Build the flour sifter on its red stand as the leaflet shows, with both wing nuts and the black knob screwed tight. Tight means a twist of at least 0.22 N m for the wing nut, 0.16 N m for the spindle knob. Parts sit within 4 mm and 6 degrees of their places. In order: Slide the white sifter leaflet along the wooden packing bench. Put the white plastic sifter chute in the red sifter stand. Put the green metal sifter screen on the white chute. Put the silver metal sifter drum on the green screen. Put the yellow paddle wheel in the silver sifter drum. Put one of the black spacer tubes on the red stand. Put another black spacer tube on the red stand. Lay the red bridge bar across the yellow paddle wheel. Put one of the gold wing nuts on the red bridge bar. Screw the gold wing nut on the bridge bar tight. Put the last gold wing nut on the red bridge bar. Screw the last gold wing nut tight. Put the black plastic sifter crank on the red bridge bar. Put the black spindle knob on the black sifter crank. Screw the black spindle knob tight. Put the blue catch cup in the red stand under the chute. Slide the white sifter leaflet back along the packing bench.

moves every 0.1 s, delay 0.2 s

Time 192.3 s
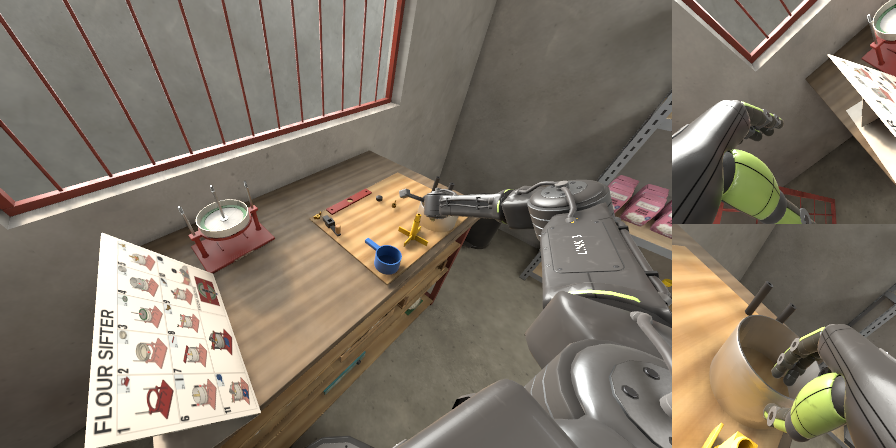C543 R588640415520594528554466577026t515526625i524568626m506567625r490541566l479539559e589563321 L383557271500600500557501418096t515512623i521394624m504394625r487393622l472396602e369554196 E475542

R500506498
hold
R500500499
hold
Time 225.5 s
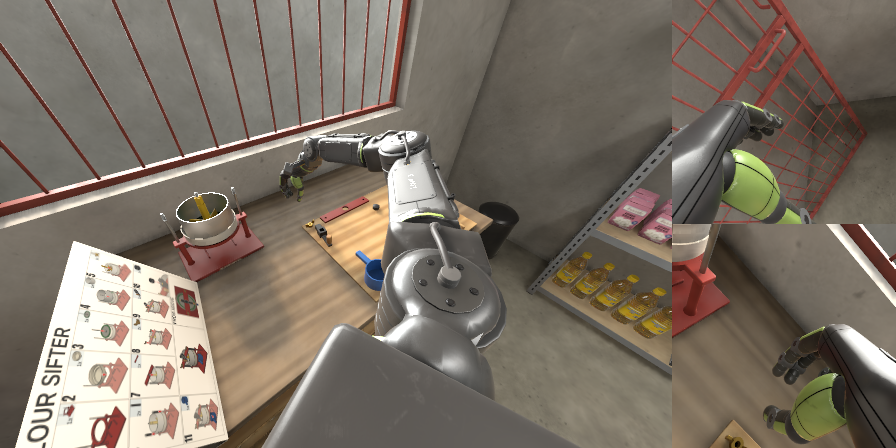C543 R467627425500600500420500560030t515524624i524569625m506569625r490540566l479539560e533558355 L379557196499600500594501467096t515512623i521394624m504394625r487393622l472396602e412554125 E439542

hold
hold
hold
hold
R500499499
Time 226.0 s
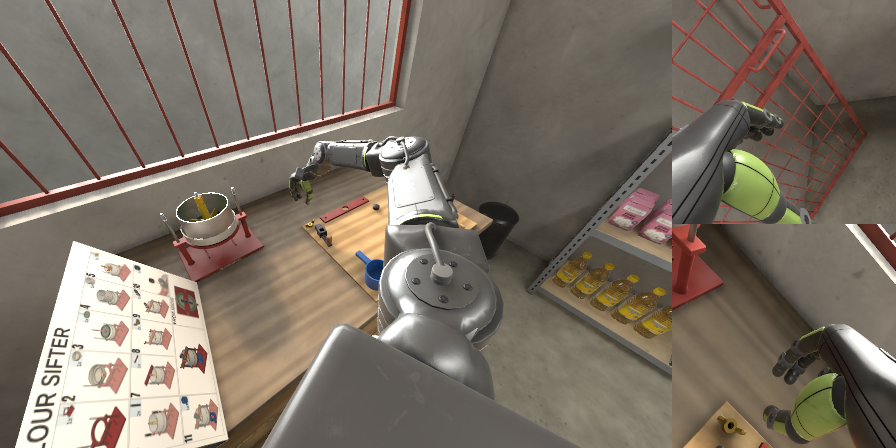C543 R471630427500600500420500560030t515524624i524569625m506569625r490540566l479539560e534559355 L379557196499600500594501467096t515512623i521394624m504394625r487393622l472396602e412554125 E439542

R499499498
hold
hold
hold
B500498497
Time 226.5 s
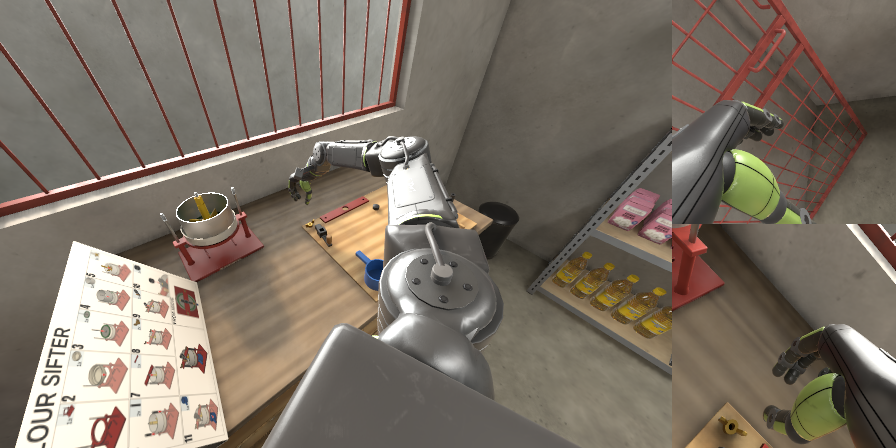C543 R471630426500600500420500560030t515524624i524569625m506569625r490540566l479539560e533559355 L379557196499600500594501467096t515512623i521394624m504394625r487393622l472396602e412554125 E439542

B499492487
B497483473
B496474458
B494467446
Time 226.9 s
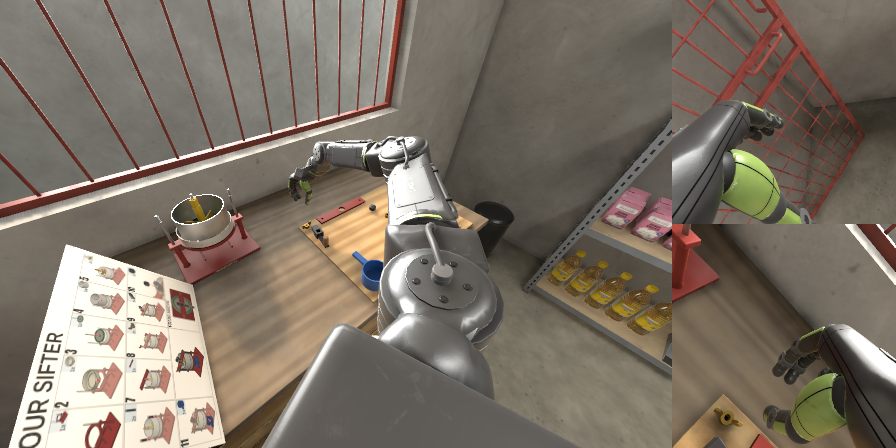C542 R471629427500600501420500560030t515524624i524569625m506569625r490540566l479539560e533559356 L380558196500600501594500467096t515512623i521394624m504394625r487393622l472396602e413554125 E439542

B493462437
B492458431
B491456427
B491456426
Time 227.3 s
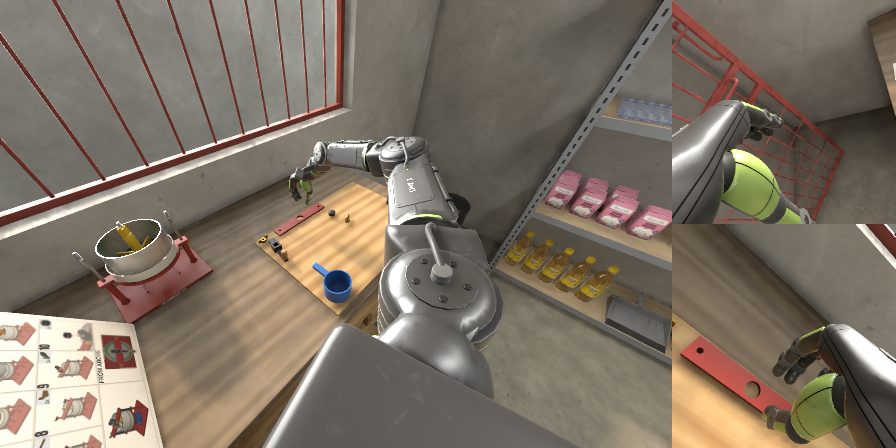C543 R471630426500600500420500560030t515524624i524569625m506569625r490540566l479539560e529559354 L380557196499600500594501467096t515512623i521394624m504394625r487393622l472396602e413554121 E439542

B492458430
B493461436
B494466444
B495473455
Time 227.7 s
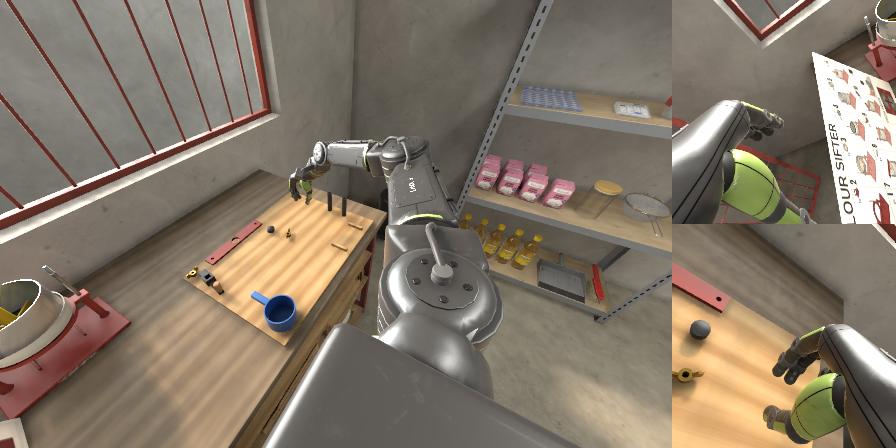C543 R471630426500600500420500560030t515524624i524569625m506569625r490540566l479539560e533559355 L380557195499600500594501467096t515512623i521394624m504394625r487393622l472396602e411554124 E439542

B496481468
B498489483
hold
hold
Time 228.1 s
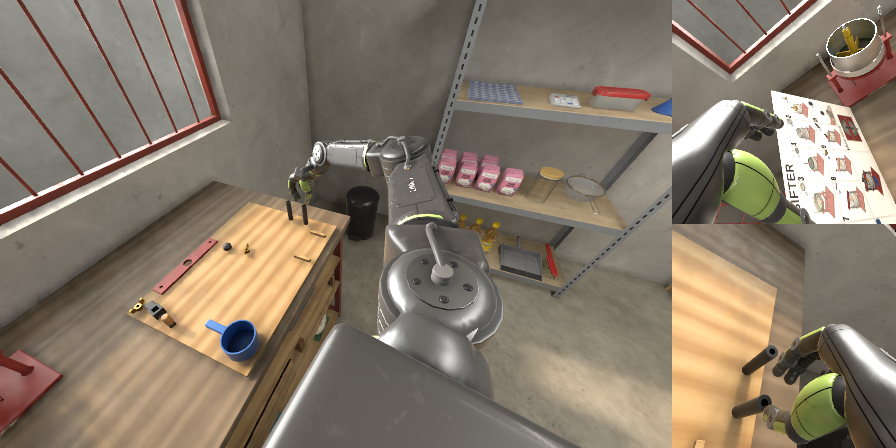C543 R470630425499600500420500560030t515524624i524569625m506569625r490540566l479539560e532559354 L379557195499600500594501467096t515512623i521394624m504394625r487393622l472396602e412554122 E439542

hold
hold
hold
hold
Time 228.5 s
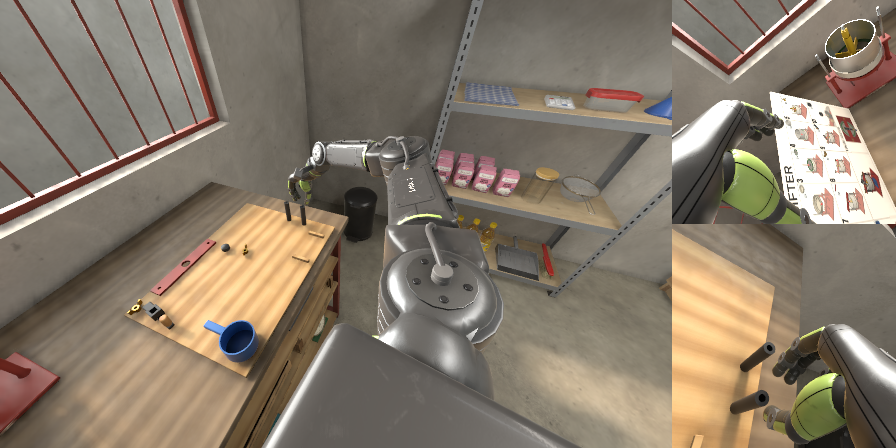C543 R471630426500600500420500560030t515524624i524569625m506569625r490540566l479539560e534559356 L379558195500600500594500467096t515512623i521394624m504394625r487393622l472396602e412554126 E439542

hold
hold
hold
E508500
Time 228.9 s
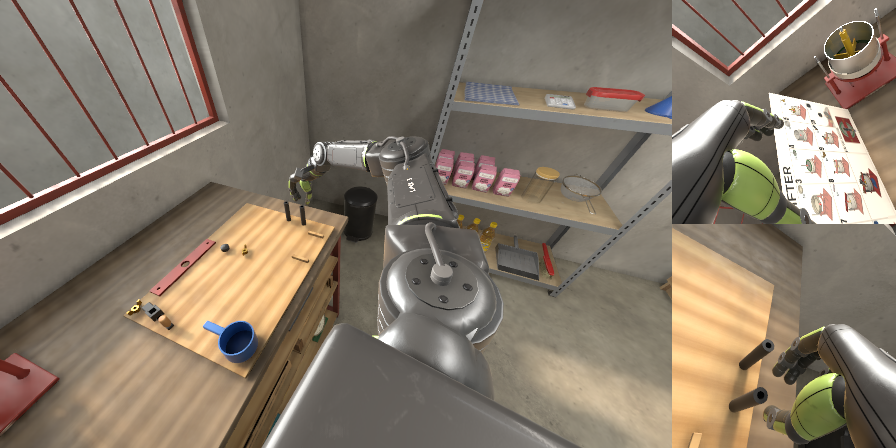C543 R471630426500600500420500560030t515524624i524569625m506569625r490540566l479539560e533559355 L379557196499600500594501467096t515512623i521394624m504394625r487393622l472396602e411554125 E439542

E531500
E564500
E596500
E616500
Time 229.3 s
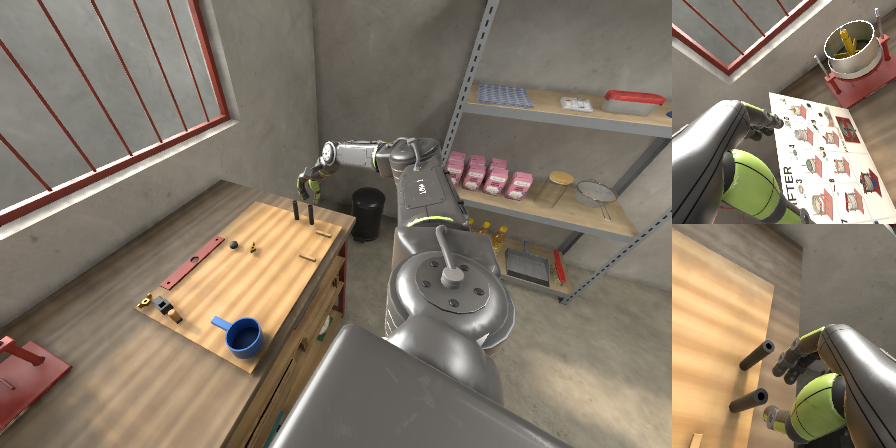C543 R484630428500600500424500565030t515524624i524569625m506569625r490540566l479539560e542559353 L378557204499600500592501461096t515512623i521394624m504394625r487393622l472396602e405554131 E443542

E619500
E603500
E572500
hold
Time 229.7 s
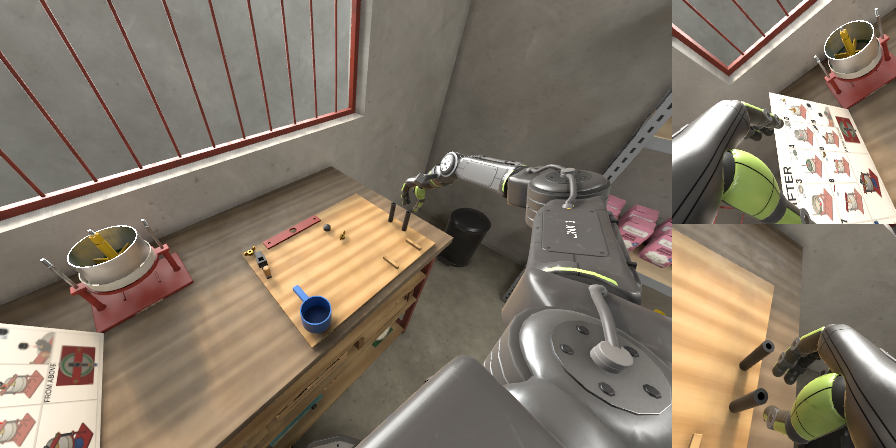C543 R587630408500600500467500595030t515524624i524569625m506569625r490540566l479539560e599559314 L382557268500600500560501420096t515512623i521394624m504394625r487393622l472396602e369554192 E473542

hold
hold
hold
hold
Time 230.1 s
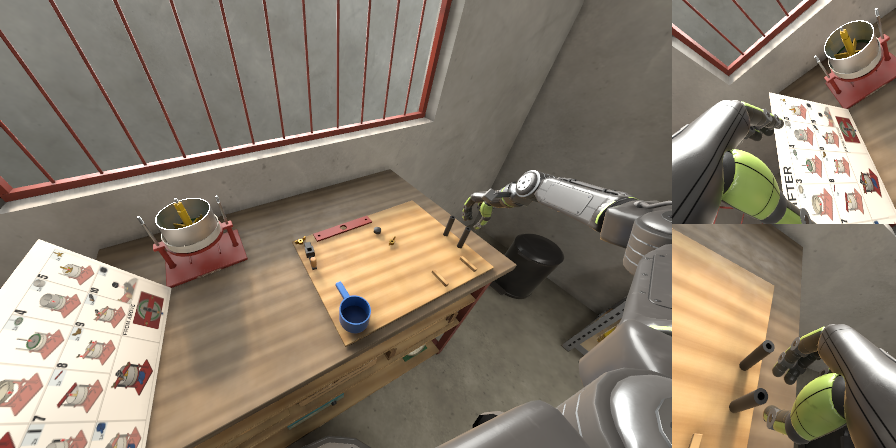C543 R610630394500600500481500598030t515524624i524569625m506569625r490540566l479539560e610559300 L389557283500600500548501412096t515512623i521394624m504394625r487393622l472396602e366554209 E481542

hold
R500499498
R498503497
R496507495
R496512495
R498515496
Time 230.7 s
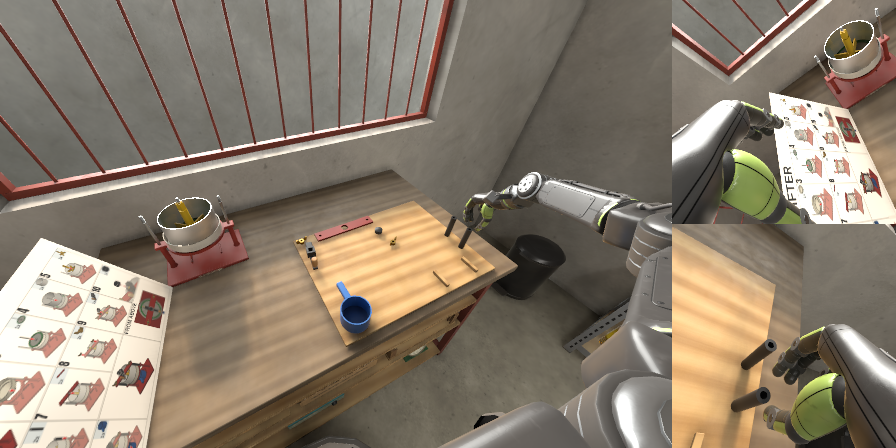C543 R610632393500600500481500598030t515524624i524569625m506569625r490540566l479539560e610560299 L389557283500600500548501412096t515512623i521394624m504394625r487393622l472396602e366554209 E481542

R498515498
R499512498
R499508499
R500504499
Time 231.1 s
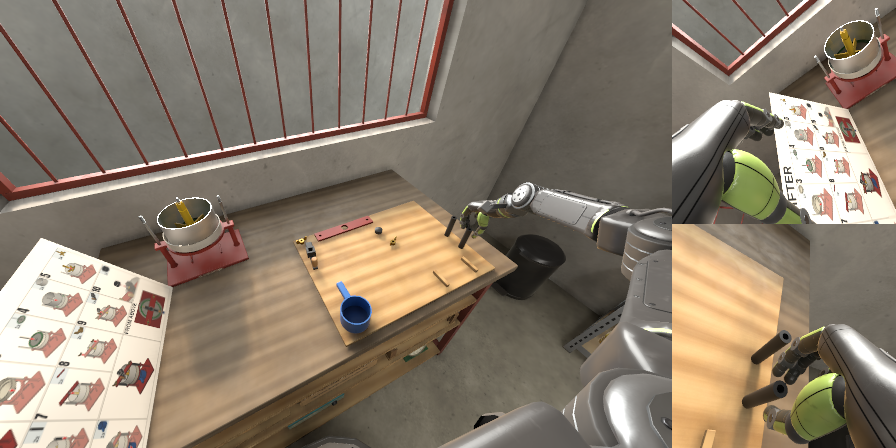C543 R609638393500600500481500598030t515524624i524569625m506569625r490540566l479539560e610562300 L389557283500600500548501412096t515512623i521394624m504394625r487393622l472396602e366554209 E481542

R499501499
hold
hold
Rt500506500i500495500m500495500
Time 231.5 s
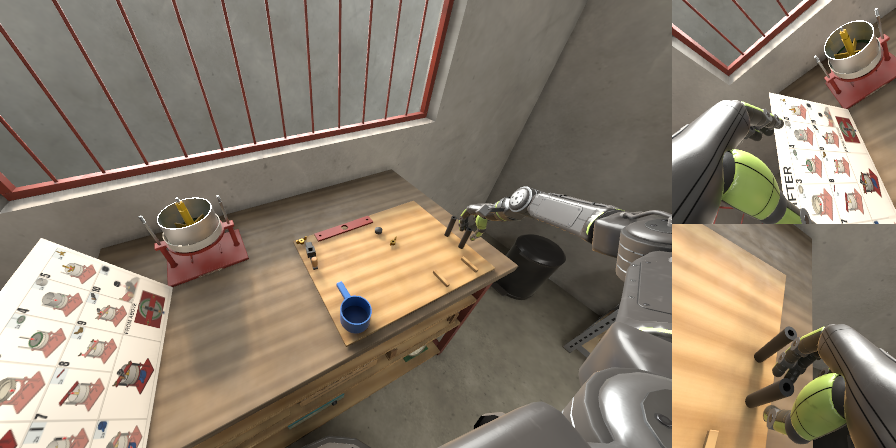C543 R609640393500600500481500598030t515524624i524569625m506569625r490540566l479539560e609563300 L389557283500600500548501412096t515512623i521394624m504394625r487393622l472396602e366554209 E481542

hold
Rt500506500i500495500m500495500
Rt500504500i500495500m500495500
Rt500504500i500495500m500495500
Rt500504500i500494500m500494500
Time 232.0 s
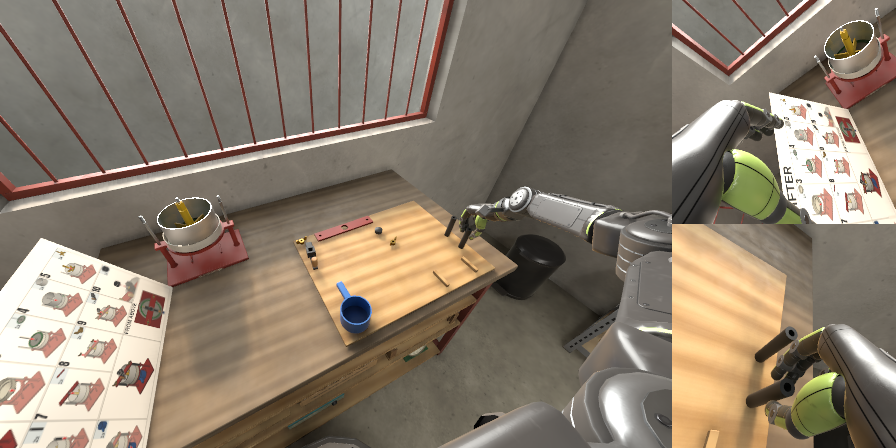C543 R609640393500600500481500598019t515530624i524564626m506564626r490540566l479539560e609563300 L389557283500600500548501412096t515512623i521394624m504394625r487393622l472396602e366554209 E481542

Rt500505500i500494500m500494500
Rt500499500i500499500m500494500
R500499499t500504499i499497499m500499499
Rt501509497i499496498m500498498r500500498l500501499
